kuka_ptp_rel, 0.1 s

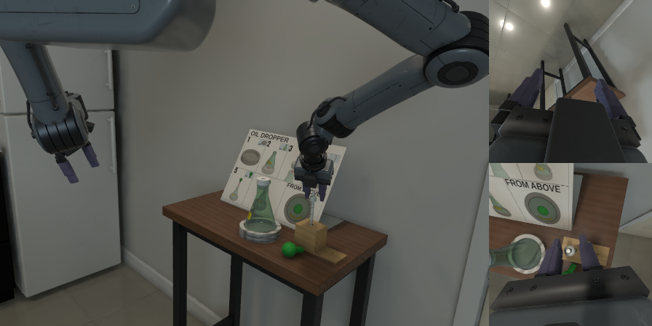R joints 45 61 -85 105 -25 -47 -68, 485 -319 1020, 54 -9 -84, -16 -99 0, 31. L joints 16 -7 37 89 47 -98 5, 453 405 1014, 24 -27 -93, 97 -2 25, 94. Torso joints 684. Base. Camera -491 -341 1343, 94 22 -25, 24 -97 5

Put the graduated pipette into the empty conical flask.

R: GRIP(9.9)
